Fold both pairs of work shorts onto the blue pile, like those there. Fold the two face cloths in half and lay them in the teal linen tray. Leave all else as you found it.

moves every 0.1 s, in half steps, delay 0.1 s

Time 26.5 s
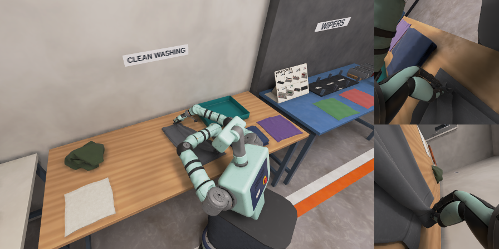C541 R475754550452585522419466453000t514539602i518550605m504548604e577729517 L550754473468594487413466465000t515463603i518452606m501457604e494694419

hold
hold
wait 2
R499496496
hold
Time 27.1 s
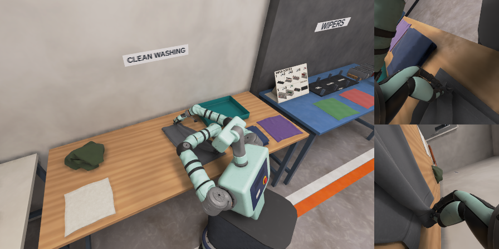C541 R474754550452585522419466453000t514539602i518550605m504548604e577729517 L550754473469594488413466465000t515463603i518452606m501457604e494694419

hold
hold
R499500496 L501504492
R498506494 L500510487
R498508494 L500512487
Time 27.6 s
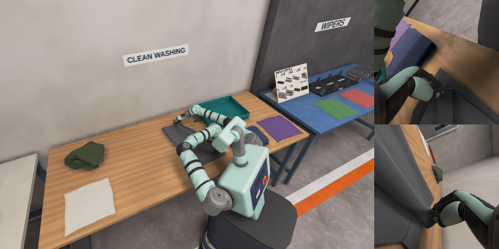C541 R474755550452585522419466453000t514539602i518550605m504548604e576730517 L550755473469594487413466465000t515463603i518452606m501457604e494694419

R497508497m500489495 L500512487
R500502497500500500500t503522488i499479491m500491497 L502506490t502474485i498523488m503507496
R504498499t500504498i499491497m500498499 L505500496500498497500t500491496i499510495m502501499
R506496501t499491502i501500500m499503501 L506498501502498496500t498507501i500499499m501493501
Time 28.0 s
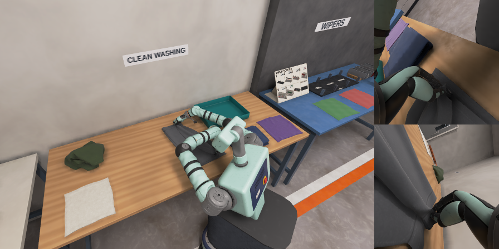C541 R474757549452585521419466453000t514539602i517550605m504548604e576731516 L550757471469594488413466465000t515463603i518452606m502457604e492695419

R506494501t499489502i501501500 L506498501503498495500i500500499m501495501
R504494499t499486502i501505500m499506500 L504498499503498495500t497512502i500495500m501491501
R506496498t499491501i500503500m500503500 L504498499502498496500i500496500m500496501
R507496499t500493500i500505500m500505500 L504498499502496496500t499508500i500493500m500494500
